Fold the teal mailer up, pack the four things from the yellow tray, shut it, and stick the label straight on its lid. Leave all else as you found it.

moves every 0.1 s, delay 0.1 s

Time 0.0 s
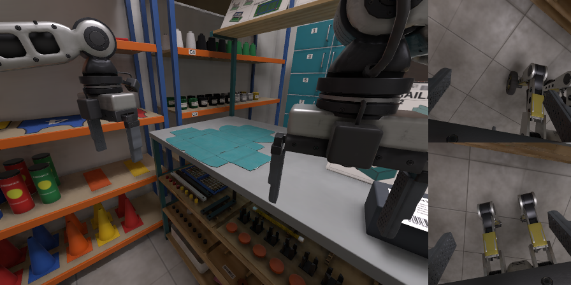C521 R535538291500600500589500454110e592509257 L447537334500600500589500454110e397499285 E527521

hold
R500499500 L500499500
R500495500e500495500 L500495500e500495500
R500490500e500489500 L500490500e500489500
R500485500e500485500 L500485500e500485500
R500481500e500482500 L500481500e500482500
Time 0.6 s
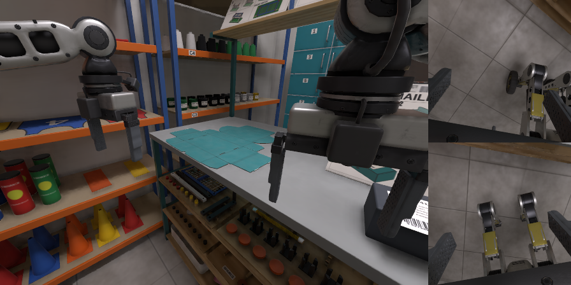C521 R535538291500600500589500455110e592509257 L447537334500600500589500454110e397499285 E527521

R500477500e499478500 L500477500e501479500
R500475500e499477500 L500475500e501477499
R500476500e499478500 L500476500e501477499
R500479500e500479500 L500479500e500479500
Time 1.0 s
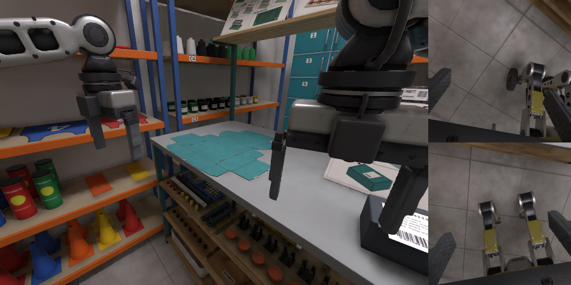C521 R535537292500600500589500454110e592508257 L447536334500600500589500454110e398498285 E527521

R500480500e500480500 L500480500e500480500
R500482500e500481500 L500481500e500481500
R500482500e500482500 L500482500e500482500
R500482500e500482500 L500483500e499482500
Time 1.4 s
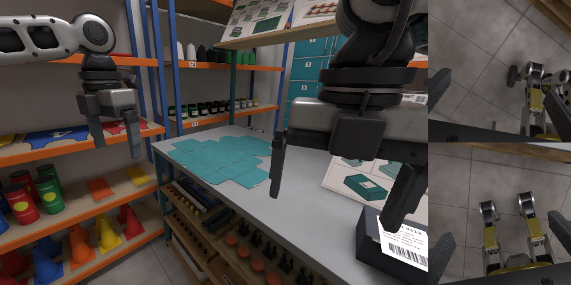C521 R535536291500600500589500455110e592508257 L447535334500600500589500454110e398498285 E527521

R500480500e500480500 L500481500e500481500
R500480500e500480500 L500480500e500480500
R500481500e500481500 L500481500e500480500
R500481500e500481500 L500480500e500480500
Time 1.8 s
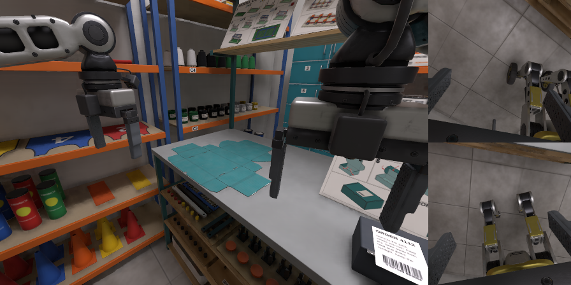C521 R535536291500600500589500455110e592508257 L447536334500600500589500454110e398498285 E527521

R500481500e500481500 L500480500e500481500
R500481500e500481500 L500482500e500481500
R500481500e500481500 L500482500e500481500
R500482500e500481500 L500481500e500481500
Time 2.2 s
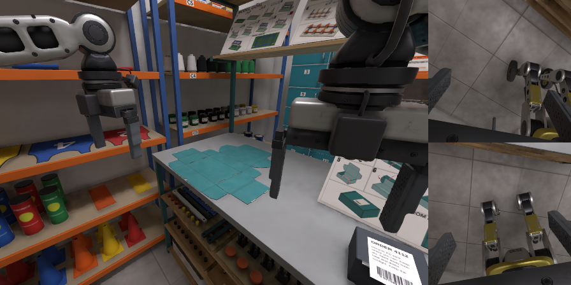C521 R535536291500600500589500455110e592508257 L447536334500600500589500454110e398498285 E527521

R500482500e500481500 L500481500e500481501
R500480500e500480500 L500480500e500481500
R500481500e500481500 L500481500e500481500
R500481500e500481500 L500481500e500481500
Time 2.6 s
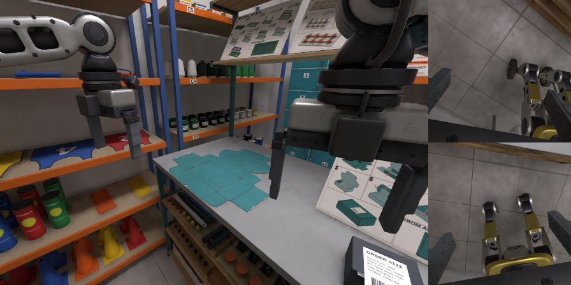C521 R535536291500600500589500454110e592508257 L447536334500600500589500454110e398498285 E527521

R500481500e500481500 L500481500e500481500
R500481500e500481500 L500481500e500481500
R500483500e500482500 L500483500e499482500
R500487500e502484501 L500487500e498484501
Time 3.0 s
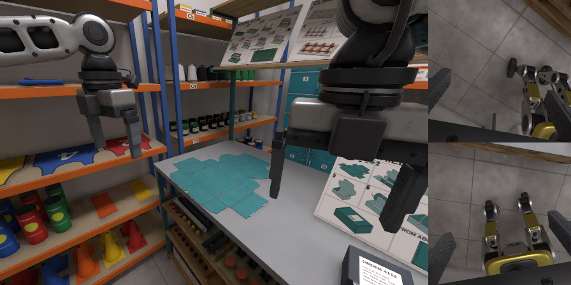C521 R535536291500600500589500454110e592508257 L447536334500600500589500454110e398498285 E527521

R500492500e502490501 L500493500e498490501
Re501496500
hold
L500499500
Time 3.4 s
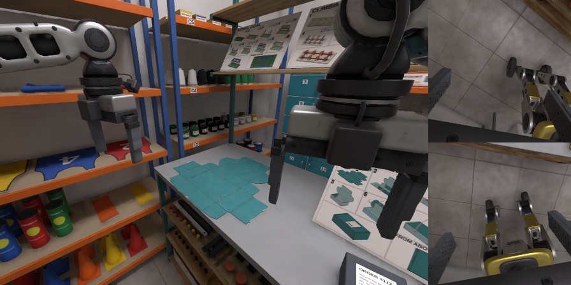C521 R535538291500600500589500454110e593510257 L447538334500600500589500454110e397499285 E527521

hold
hold
E497502
E479512
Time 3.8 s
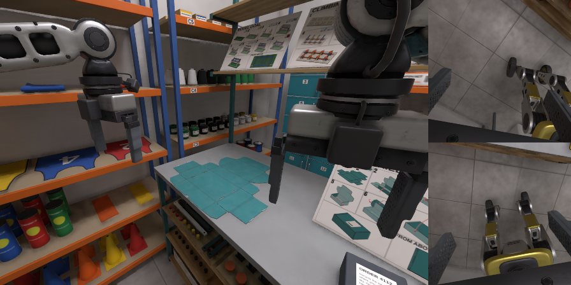C521 R535538291500600500589500455110e593509257 L447538334500600500589500454110e397499285 E527521

E449529
E415548
E390563
E380569
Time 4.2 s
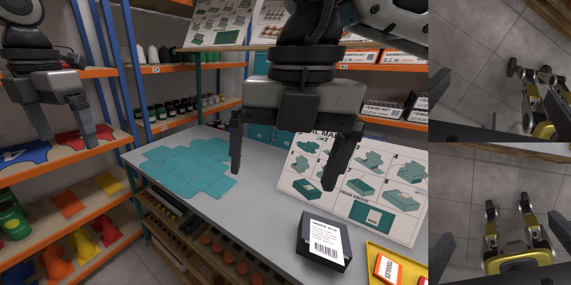C528 R518535299500600500597500476110e582506278 L423534320500600500597500476110e386496260 E514528

E389564
E414549
hold
hold
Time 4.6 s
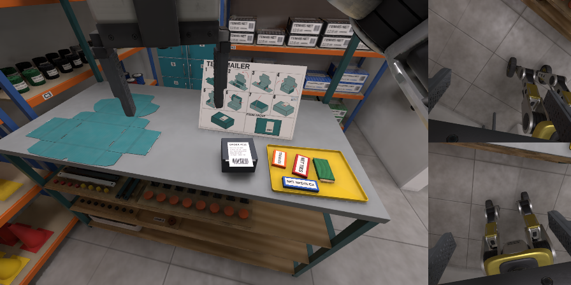C543 R485529302500600500598500521110e551500312 L390528280500600500598500521110e382490210 E488543

hold
hold
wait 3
B500500501
B500500507
